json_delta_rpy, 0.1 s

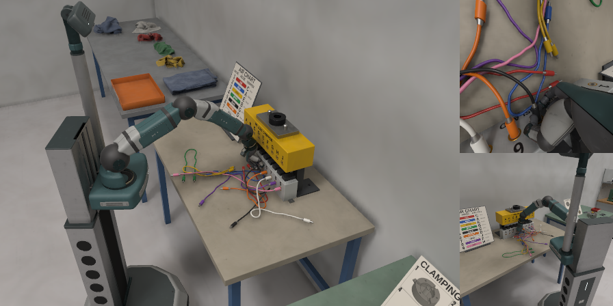R 673 304 866, 69 -27 -68, -39 65 -65, 1, tips 22 35 105, 19 58 106, 7 45 62. Base. Camera 516 -1315 2060, 0 83 -56, 100 0 -1

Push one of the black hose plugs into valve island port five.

{"arm": {"position": {"x": -1.9, "y": -0.8, "z": 0.2}, "grip": 0.00}}
